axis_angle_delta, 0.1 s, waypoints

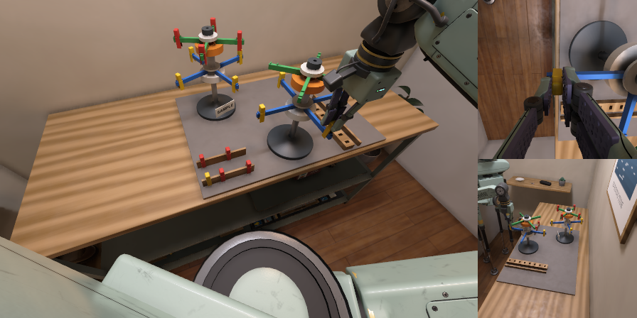R 619 -76 223, 6 5 -100, 77 63 8, 12. Base. Camera 225 24 538, 56 19 -81, 33 -95 0

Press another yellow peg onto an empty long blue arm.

position: -0.1 -0.1 -1.4; rotation: 0.61 -0.79 0.01 1.6; gripper: 0.0
base: 0.0 0.0 0.0
